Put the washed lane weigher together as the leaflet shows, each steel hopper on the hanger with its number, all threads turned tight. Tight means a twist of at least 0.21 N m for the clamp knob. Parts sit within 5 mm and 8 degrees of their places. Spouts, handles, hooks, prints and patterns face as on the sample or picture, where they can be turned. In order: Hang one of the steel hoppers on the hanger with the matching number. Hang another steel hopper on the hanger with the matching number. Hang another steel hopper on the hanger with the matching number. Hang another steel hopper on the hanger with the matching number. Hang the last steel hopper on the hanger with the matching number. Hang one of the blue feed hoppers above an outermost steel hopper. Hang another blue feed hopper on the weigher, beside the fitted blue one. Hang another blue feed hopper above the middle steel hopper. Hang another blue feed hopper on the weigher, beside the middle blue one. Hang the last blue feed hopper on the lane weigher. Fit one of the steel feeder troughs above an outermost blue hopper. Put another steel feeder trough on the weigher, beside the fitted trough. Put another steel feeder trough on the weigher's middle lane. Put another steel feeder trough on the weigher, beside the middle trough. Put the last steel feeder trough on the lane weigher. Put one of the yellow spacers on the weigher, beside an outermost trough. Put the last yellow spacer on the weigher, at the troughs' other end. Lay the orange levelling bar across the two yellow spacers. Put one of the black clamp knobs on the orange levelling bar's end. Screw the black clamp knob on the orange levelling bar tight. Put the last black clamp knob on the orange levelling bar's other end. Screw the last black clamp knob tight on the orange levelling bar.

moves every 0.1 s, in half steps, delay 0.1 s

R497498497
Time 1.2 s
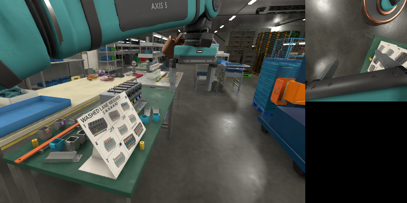C520 R530530362500600500403500477110

B499498500
B495493500
R500498497 B490485500
B484476500
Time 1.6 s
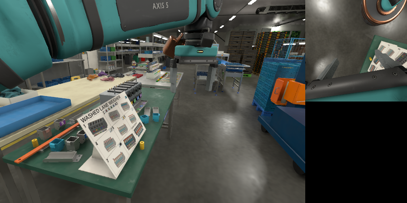C520 R533530361500600500403500477110

B479468500
B474462500
B471456500
B467450500
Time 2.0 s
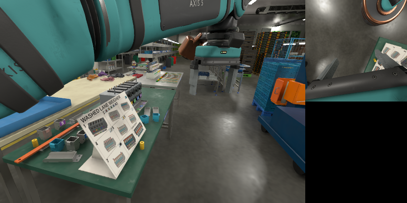C520 R549530355500600500403500477110

B464445500
B461442500
B459439500
B458437500
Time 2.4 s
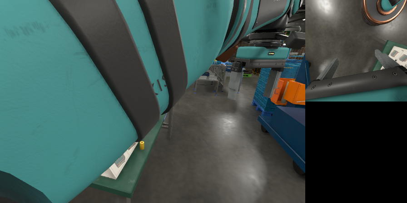C520 R575531345500600500403500477110

B458437500
B458437500
B459439501
B461441501
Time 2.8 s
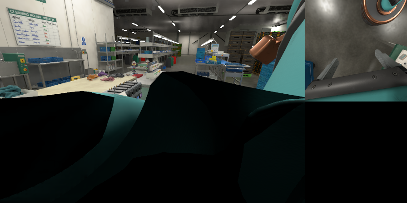C520 R603531335500600500403500477110

B464445500
B466449500
B469454500
B474461500
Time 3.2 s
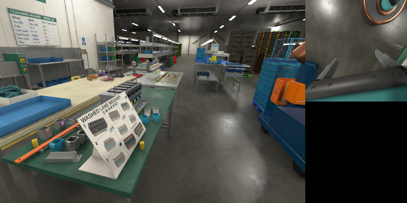C520 R627531326500600500403500477110

B479468500
B484475500
B488482500
B493491500
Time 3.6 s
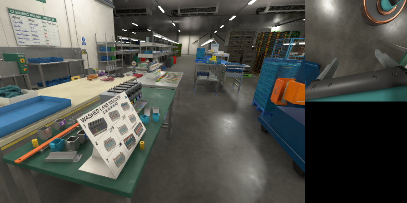C520 R639531322500600500403500477110

B499497500
B505499500
B510497500
B515495500
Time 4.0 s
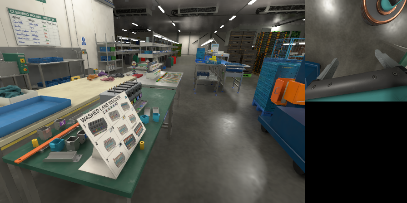C520 R639530323500600500403500477110

B520493500
B526492500
B530490500
B535489500
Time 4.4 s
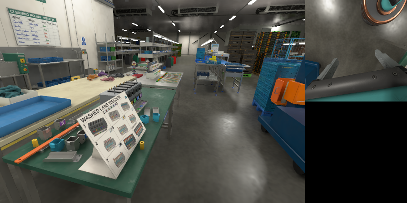C520 R641531333500600500403500477110

B539487500
B544485500
B548484500
B552483500
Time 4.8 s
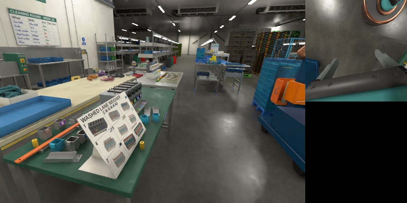C520 R642531351500600500403500477110

B556482500
B559480500
B563479500
B565478500
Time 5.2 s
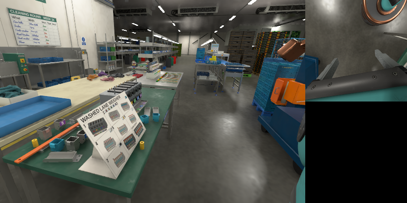C520 R644531376500600500403500477110

B568477500
B570477500
B573476500
B574476501
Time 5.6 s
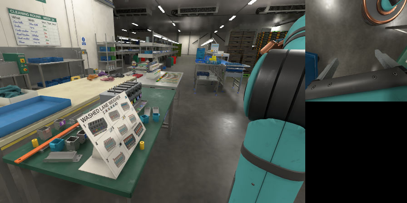C520 R647530409500600500403500477110

B576475501
B577475500
B577474500
B577474500
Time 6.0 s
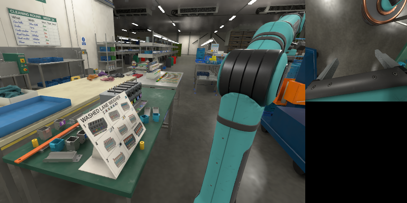C520 R650531441500600500403500477110

B577474500
B577475500
B576475500
B575475500
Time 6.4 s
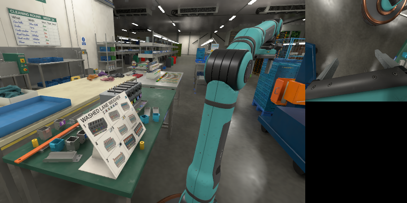C520 R652531470500600500403500477110

B574475500
B573476500
B570477500
B568478500
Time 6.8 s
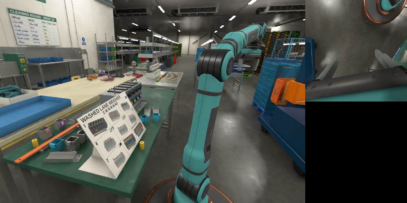C520 R655531500500600500403500477110

B565479500
B562479500
B558480500
B555482501
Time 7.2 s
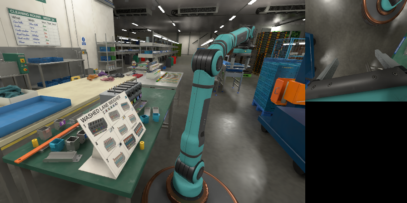C520 R657531527500600500403500477110

B551484500
B547485500
B543485500
B539487500
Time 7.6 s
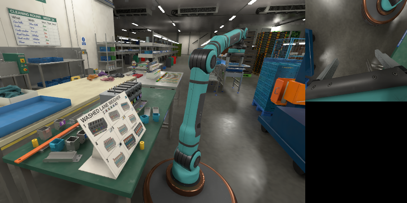C520 R658530547500600500403500477110

B534489500
B529490500
B524492500
B519493500
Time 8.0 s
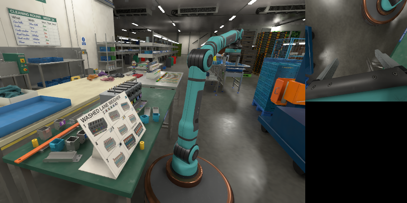C520 R660531560500600500403500477110

B514496500
B509497500
hold
hold
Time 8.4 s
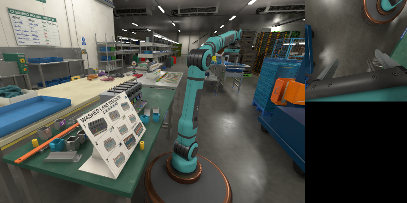C520 R660531564500600500403500477110

hold
hold
hold
R486498491500496500500
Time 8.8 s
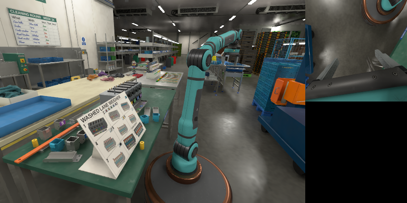C520 R660531564500600500403500477110

R468500483503492500500
R437504466504484502500
R406506453507476502500
R383508439507470502500
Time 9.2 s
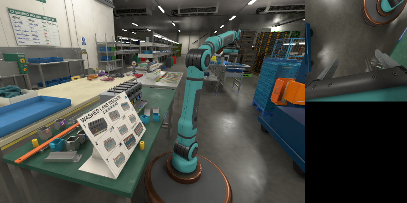C520 R653531560499600501404500470110

R369510433507466502500
R362512428508464503500
R359512428507462505500
R358512429507462505500
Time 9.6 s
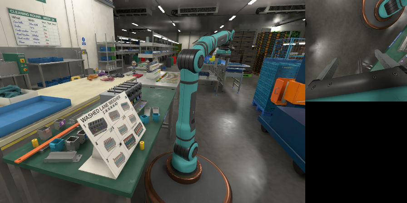C520 R633533550498600505412500453110

R359512428507462505500
R358512429508462506500
R358512427507464507500
R358512427507464507500
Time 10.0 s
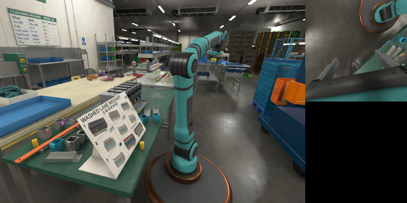C520 R612535540494600508423500436110

R359512428507464507500
R359512428507462507500
R359512428505462509500
R359512428505462509500
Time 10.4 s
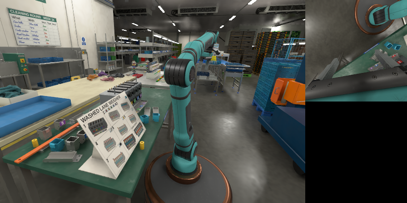C520 R590538529490599509437501423110

R361512427504464507500
R365512428504464507500
R369512430502464509500
R380510436502468509500
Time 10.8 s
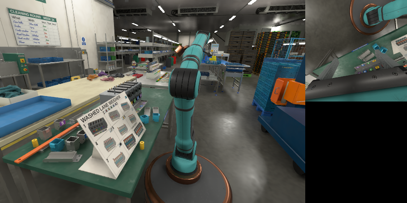C520 R569540518485598509453501412110

R391508442502470509500
R399508448502474509500
R407508454502476509500
R414506456502478509500
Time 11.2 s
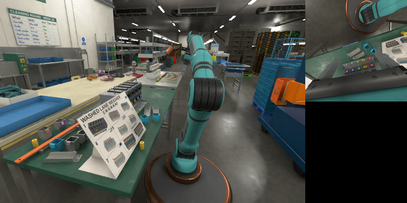C520 R553542510481598507466500406110

R420506459501478507500
R423506462501478507500
R424504464501480507500
R427504467501480507500
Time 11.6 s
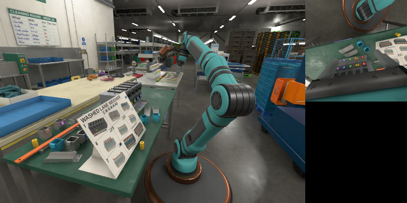C520 R541543503477597506477501403110

R428504465500482506500
R428504465498482507500
R427504464498482507500
R425504465498482507500
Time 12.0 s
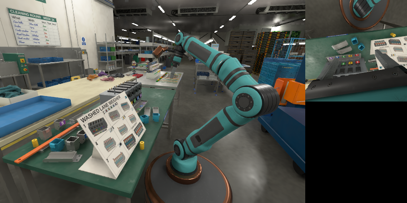C520 R530544498475597504487500401110

R425504465500482506500
R425506465500480506462
R424506464500480506500
R420506462498480507500
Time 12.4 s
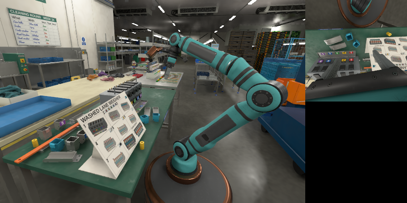C520 R520545492472596501497500400076

R417504459498480507500
R410506457498478507500
R403506453498476507500
R396508448498472507500
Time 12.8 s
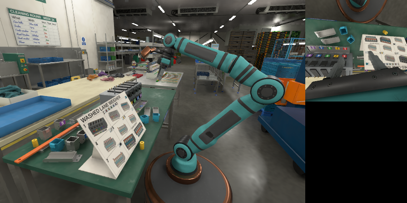C520 R507546486470595498508500400072

R384508441497470508500
R370510434498466510500
R359510428497464508500
R355512424497464508500
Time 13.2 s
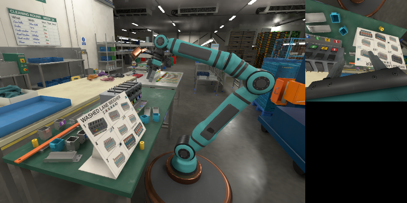C520 R490548477467594492525501403072

R354512422495462510500
R354514422495462510500
R354512422495462510500
R354512422494462508500
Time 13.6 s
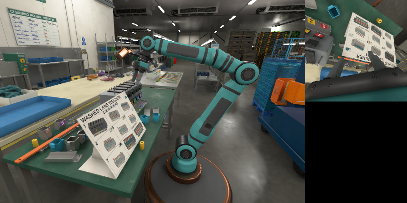C520 R469550465466593484544500410072

R355512421494464508500
R357514422494464508500
R359518422494462508500
R359524422494462508500
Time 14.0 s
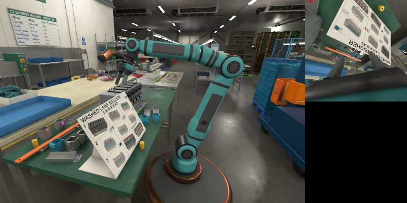C520 R447552454466591475560500420072

R363536424493460507500
R368552426493460507500
R376570432493460507500
R387588438493460507500
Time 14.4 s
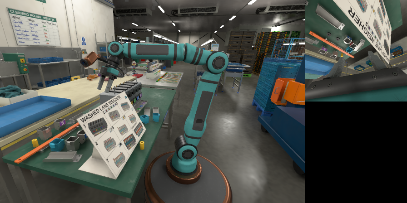C520 R428559443470589465576500435072

R399604443491460505500
R412614448491460505500
R422622452491462505500
R427626455491462505500
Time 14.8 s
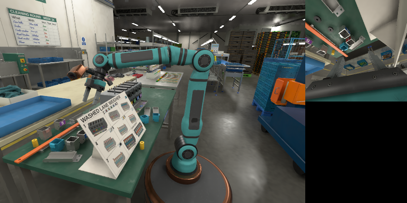C520 R413576434476586456588500452072

R431628457491462505500
R431628457491462502500
R433626459491464502500
R437618460491466502500
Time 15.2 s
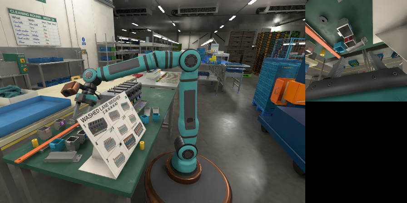C520 R402595428484584448596500470072

R449598468494472503500
R463572474496480501500
R480542483499488501500
hold
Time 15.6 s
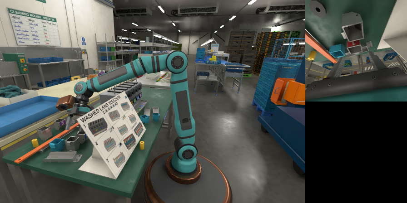C520 R395609424490582444599500483072

R497504497499498501500
hold
hold
hold
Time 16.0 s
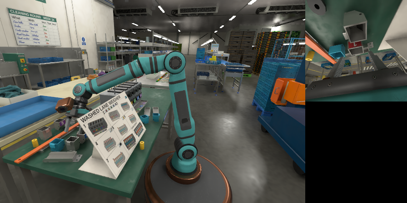C520 R394610423491582443599500484072

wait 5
R503496497
R504496496
hold
hold
hold
R502506490
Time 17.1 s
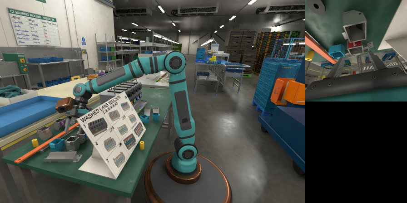C520 R394609423491582443599500484072

R502516482
R501538475
R503554473
R502558479
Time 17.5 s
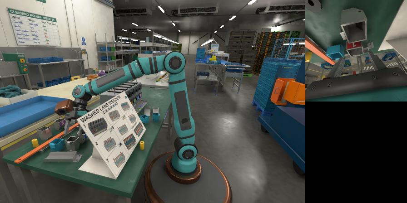C520 R395614420491582443599500484072

R502552487
R502532493
hold
R501504499
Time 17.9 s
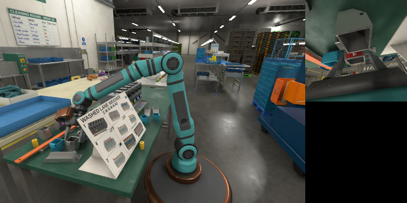C520 R394621419491582443599500484072

R501500499500500500467
hold
hold
hold
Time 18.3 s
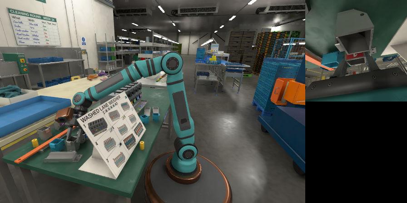C520 R394621419491582443599500484049

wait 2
R503482500
R503464500500502500500
R507428505500508500500
R509398510500514500500
R515372516500522500500
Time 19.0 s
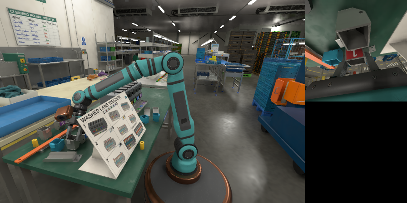C520 R395615419490582443598500482049

R517356522500530500500
R519348526501534501500
R520348528501536501500
R520346528501536501500
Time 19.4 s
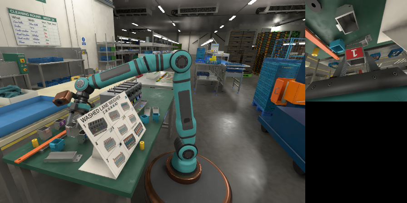C520 R397595423482582446595500467049

R521348529500538500500
R527350535500540500500
R533356545499542501500
R548370562499542501500
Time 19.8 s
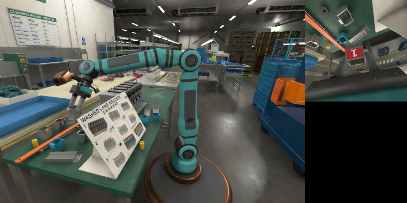C520 R400572427471582451586499449049

R561386579500544503500
R576416596501544501500
R585442609501544501500
R592466616501542499500
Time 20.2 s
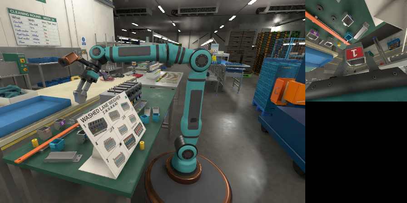C520 R408555440460582458572500431049

R595482619501540499500
R596492621501538499500
R599498621503536500500
R599500621501536501500
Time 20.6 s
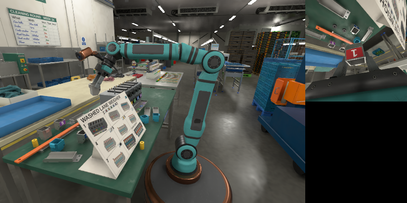C520 R422552458453582467556499417049

R600500622503538500500
R599500624501538499500
R599500624501538499500
R599504624501538499500
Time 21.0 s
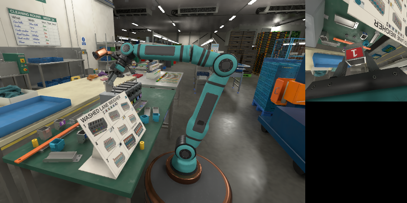C520 R437552477447582477539499408049

R597510622501538499500
R596528618501540499500
R591548615501542499500
R583576603503544500500
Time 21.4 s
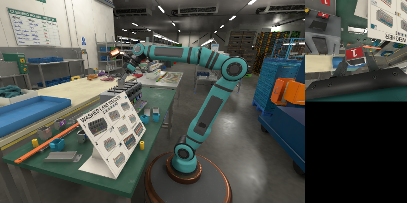C520 R451554496444582488520499402049

R573598593503544500500
R559618576503544500500
R549632563501540499500
R540642553501540499500
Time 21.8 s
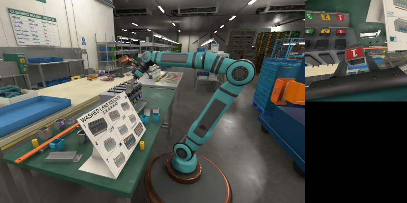C520 R462569510442581501497499400049

R532646547501536499500
R511640542501530499500
R490628536501522499500
R475600529501514499500
